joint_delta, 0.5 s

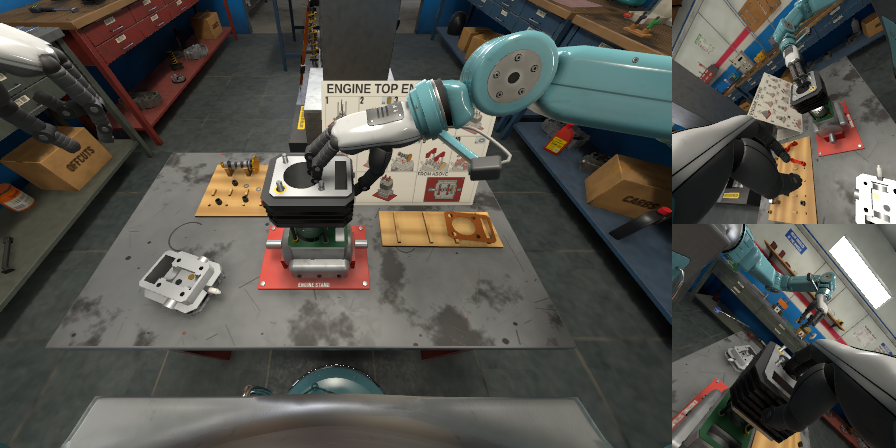R joints 110 43 -90 118 116 -37 -24, 430 -1 249, 4 35 -94, 1 94 35, 44, tips 15 15 125, 21 74 126, 4 74 126. L joints 97 75 -49 109 116 -90 -19, 432 315 327, 0 0 -100, -50 87 0, 11, tips 15 -28 125, 15 -65 126, 6 -43 74. Torso joints 213. Base. Head 0 55. Camera 182 0 495, 57 0 -82, 0 -100 0

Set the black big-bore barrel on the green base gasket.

R433507474512443547477485t503538489i499476493m500486495 L499501500501500501500501t500500500i500500500m500500500 E499500
